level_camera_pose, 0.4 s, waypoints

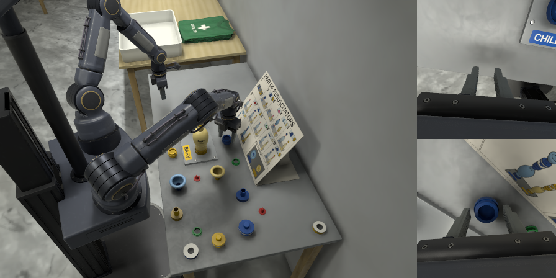R 74 991 970, 0 100 0, 83 0 -56, 57. L -236 917 1192, 0 100 0, 27 0 -96, 27. Base. Camera 1749, -1 72 70, 100 1 0
R518748492500600500583500444057 L441729548500600500527500404027 B500500500

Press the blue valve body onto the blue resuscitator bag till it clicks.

R519748492500600500583500444026
